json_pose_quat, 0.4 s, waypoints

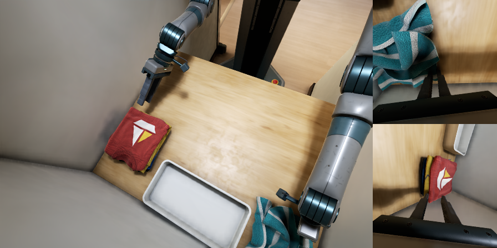R 543 -367 135, 70 -33 -63, 64 -10 76, 41. L 786 310 17, 17 32 -93, -98 15 -13, 15. Camera 789 -23 812, -27 -21 -94, -31 94 -12
{"right": {"position": [0.543, -0.367, 0.135], "rotation": [0.383, 0.716, 0.550, 0.196], "gripper": 0.041}, "left": {"position": [0.786, 0.310, 0.017], "rotation": [0.173, -0.651, 0.737, 0.063], "gripper": 0.015}}

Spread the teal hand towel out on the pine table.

{"right": {"position": [0.544, -0.367, 0.135]}, "left": {"position": [0.788, 0.310, 0.014], "rotation": [0.177, -0.650, 0.736, 0.062], "gripper": 0.007}}
